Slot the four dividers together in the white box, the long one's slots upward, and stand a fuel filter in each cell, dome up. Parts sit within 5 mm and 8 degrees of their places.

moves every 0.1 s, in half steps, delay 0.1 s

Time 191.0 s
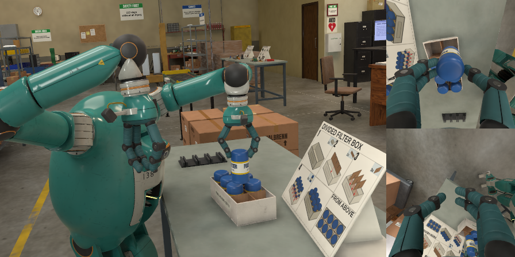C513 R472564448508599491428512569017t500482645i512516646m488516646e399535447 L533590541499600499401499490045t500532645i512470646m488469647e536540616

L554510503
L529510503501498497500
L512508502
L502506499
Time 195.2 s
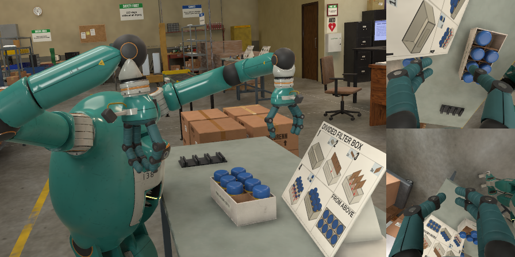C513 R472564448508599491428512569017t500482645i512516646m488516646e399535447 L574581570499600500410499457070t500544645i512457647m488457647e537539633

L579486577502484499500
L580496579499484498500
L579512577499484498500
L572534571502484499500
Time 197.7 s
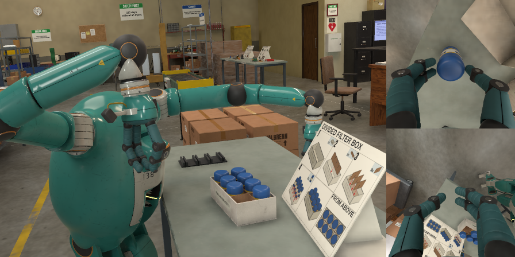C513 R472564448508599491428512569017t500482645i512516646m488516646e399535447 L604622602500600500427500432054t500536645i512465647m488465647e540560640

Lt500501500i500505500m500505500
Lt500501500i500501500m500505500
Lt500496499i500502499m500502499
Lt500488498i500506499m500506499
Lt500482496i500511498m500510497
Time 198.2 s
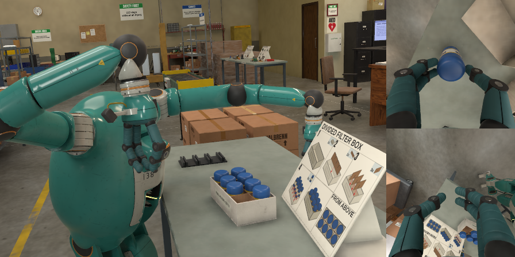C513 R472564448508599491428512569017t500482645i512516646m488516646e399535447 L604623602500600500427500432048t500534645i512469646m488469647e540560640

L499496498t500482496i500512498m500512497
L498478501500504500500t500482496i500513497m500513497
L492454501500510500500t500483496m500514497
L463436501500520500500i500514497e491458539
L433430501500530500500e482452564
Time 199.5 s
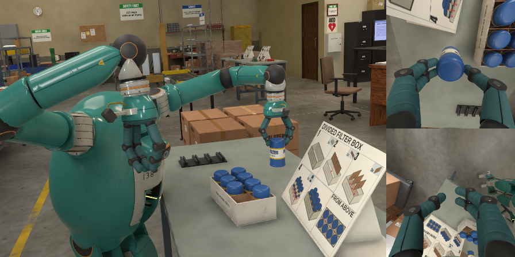C513 R472564448508599491428512569017t500482645i512516646m488516646e399535447 L565595589501600500401501484046t500532645i512469646m488469647e534544656

L436456419501536502500e512478438
L439456415500536500500e509474431
L443458414500536500500e507478425
L443460409498538501500e504480420
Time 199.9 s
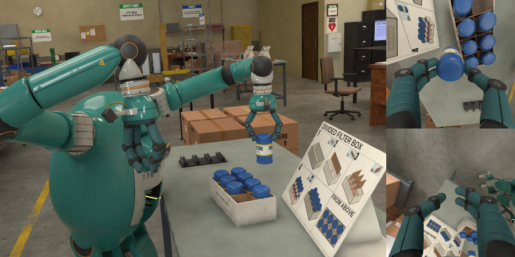C513 R472564448508599491428512569017t500482645i512516646m488516646e399535447 L553587574500600500400500508046t500532645i512469646m488469647e536540645

L443468409499536503500e502484414
L443476409501536502500e497486412
L443490409500536500500
L445510413499534498500
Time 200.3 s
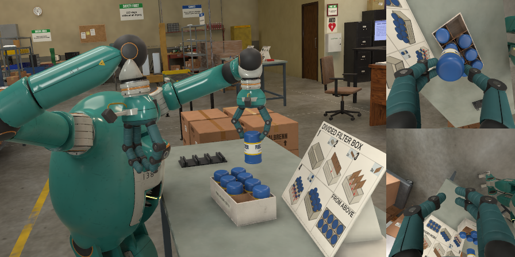C513 R472564448508599491428512569017t500482645i512516646m488516646e399535447 L539580551499600501408499538046t500532645i512469646m488469647e535536622

L457538431498530501500
L474556455498524501500
L487554480500514500500
L495536493
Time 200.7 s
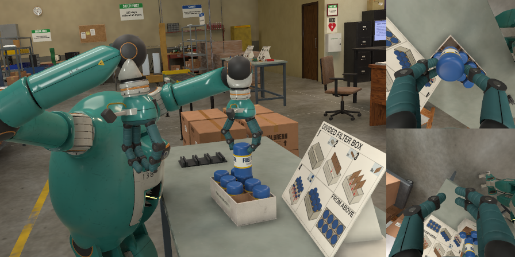C513 R472564448508599491428512569017t500482645i512516646m488516646e399535447 L532587539499600500417499555046t500532645i512469646m488469647e535540613

L499520498
L500510500498500501500
L500504500
hold
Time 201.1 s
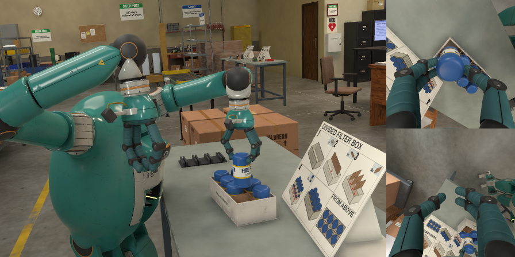C513 R472564448508599491428512569017t500482645i512516646m488516646e399535447 L531593538500600500418500557046t500532645i512469646m488469647e536543612

hold
hold
L497516499502500499500
L497534499501500497500
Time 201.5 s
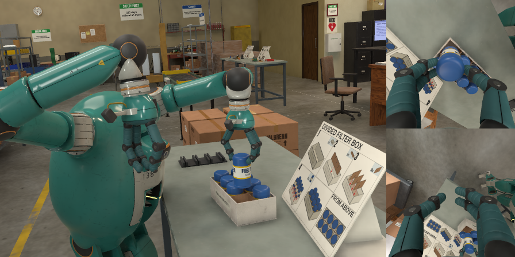C513 R472564448508599491428512569017t500482645i512516646m488516646e399535447 L531593538500600500418500557046t500532645i512469646m488469647e536543612

L497544499
L499544498
L500540500
L500536500
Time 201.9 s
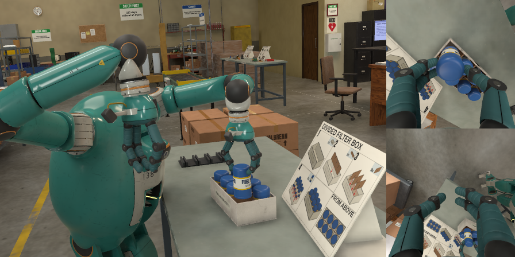C513 R472564448508599491428512569017t500482645i512516646m488516646e399535447 L531603537501600500418500557046t500532645i512469646m488469647e537547612

L498540501
L500550500
L500556500
L500554500e503522497
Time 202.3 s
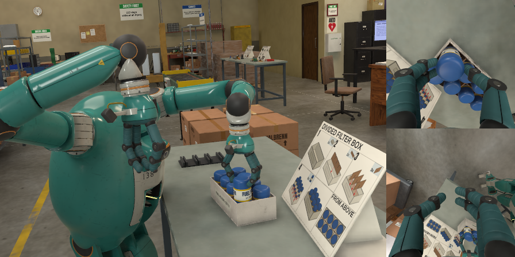C513 R472564448508599491428512569017t500482645i512516646m488516646e399535447 L531613537501600500418500557046t500532645i512469646m488469647e537553612

L500542500
L500528500t500487497i500510498m500510498
L500512500t500496499i500504499m500504499
Lt500501500i500499500m500499500
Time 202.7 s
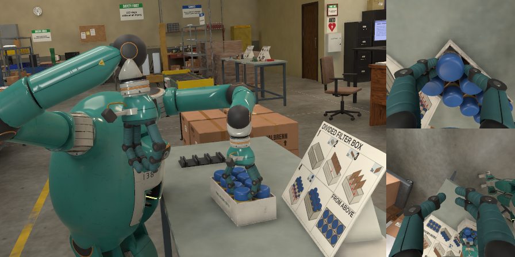C513 R472564448508599491428512569017t500482645i512516646m488516646e399535447 L531621537501600500418500557046t500532645i512469646m488469647e538557612

Lt500502500i500498500m500498500
Lt500503500i500497500m500497500
Lt500504500i500496500m500496500
Lt500507500i500493500m500493500
Lt500505500
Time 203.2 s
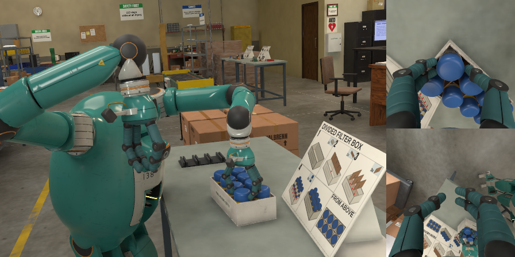C513 R472564448508599491428512569017t500482645i512516646m488516646e399535447 L531621537501600500418500557053t500536645i512466646m488466647e538557612

hold
hold
hold
hold
L500480500
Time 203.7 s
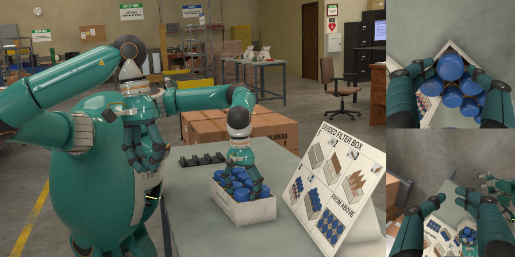C513 R472564448508599491428512569017t500482645i512516646m488516646e399535447 L531621537501600500418500557063t500541645i512460646m488461647e538557612

L498458501
L494434502
L489418505t500504500i500496500m500496500
L471414513t500512500i500487500m500487500
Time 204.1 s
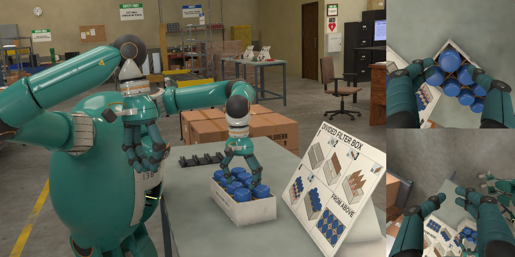C513 R472564448508599491428512569017t500482645i512516646m488516646e399535447 L530610538501600500418501557063t500541645i512460646m488460647e538553612

L450420520501500502500t500513500m500487500
L431436528
L422456532t500504500
L436480528
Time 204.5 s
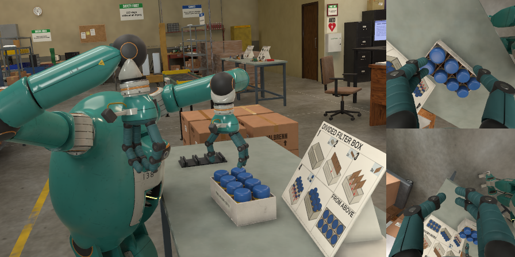C513 R472564448508599491428512569017t500482645i512516646m488516646e399535447 L516594543500600500418500557089t500554645i512448647m488448647e536542615

L456496519
L478502510
hold
hold
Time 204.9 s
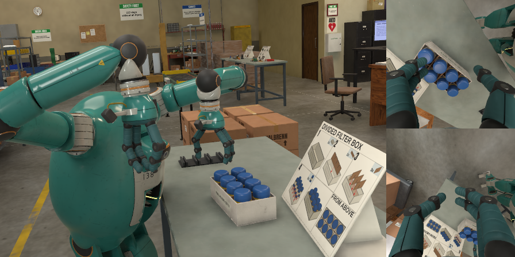C513 R472564448508599491428512569017t500482645i512516646m488516646e399535447 L510593546500600500418500557089t500554646i512448647m488447647e536541616

hold
L500502500
hold
hold
hold
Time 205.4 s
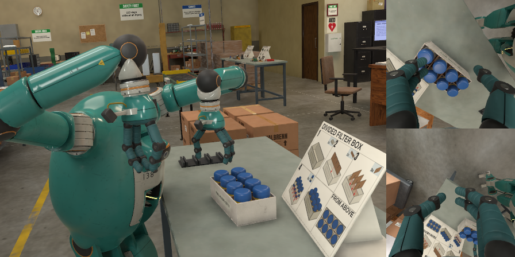C513 R472564448508599491428512569017t500482645i512516646m488516646e399535447 L510594546500600500418500557089t500554646i512448647m488447647e536541615

hold
hold
hold
hold
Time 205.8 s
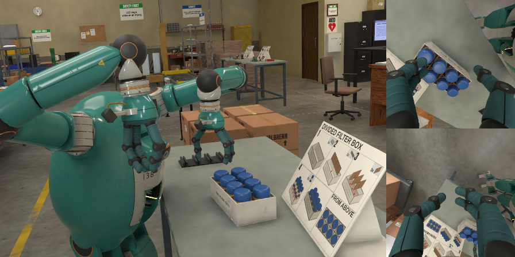C513 R472564448508599491428512569017t500482645i512516646m488516646e399535447 L510594546500600500418500557089t500554646i512448647m488447647e536541615

hold
hold
hold
hold
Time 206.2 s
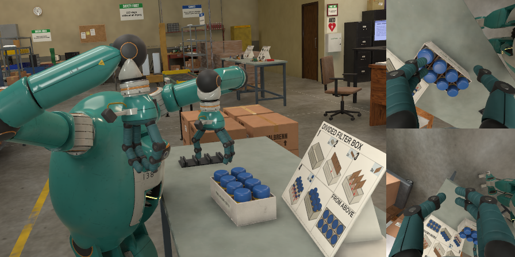C513 R472564448508599491428512569017t500482645i512516646m488516646e399535447 L510594546500600500418500557089t500554646i512448647m488447647e536541615

done
